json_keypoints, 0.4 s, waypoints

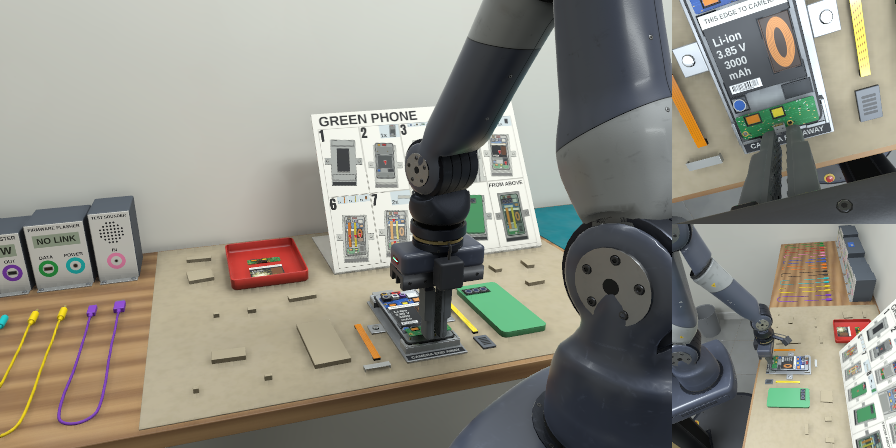R 322 -42 38, 0 0 -100, -45 -89 0, 8. Base. Camera -87 488 427, 71 -62 -34, -67 -74 -3
{"arm": {"points": [321.2, -42.0, 158.2, 327.8, -29.4, 38.3, 315.2, -54.2, 38.2]}, "base": [0.0, 0.0, 0.000]}

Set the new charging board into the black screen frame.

{"arm": {"points": [321.0, -41.8, 155.8, 326.9, -30.3, 35.8, 315.0, -53.8, 35.9]}}
